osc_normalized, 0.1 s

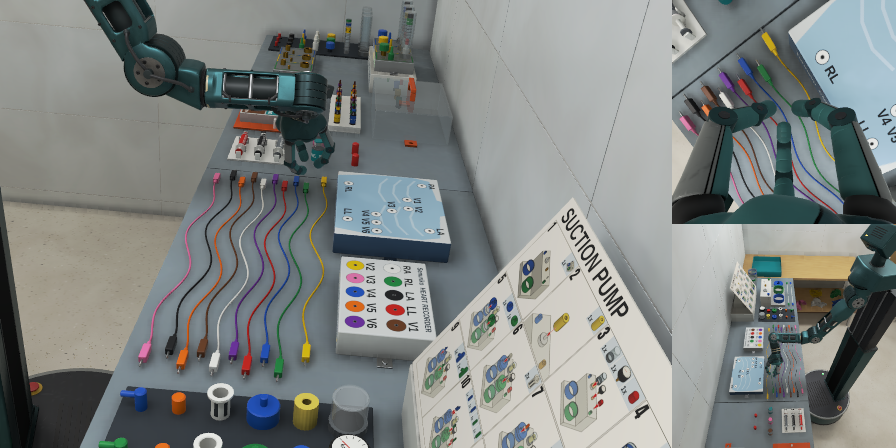R 535 38 103, 25 32 -91, 24 -93 -26, 22, tips 0 -19 152, 17 10 152, -17 10 152. Base. Camera 242 -1289 705, 23 85 -48, 97 -22 9

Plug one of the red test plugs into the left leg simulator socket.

[-0.022, 0.066, -0.006, 0.063, 0.054, -0.069, 0.70, 0.000, 0.000, 0.000, 0.000, 0.000, 0.000, 0.000, 0.000, 0.000, 0.000, 0.000, 0.000]
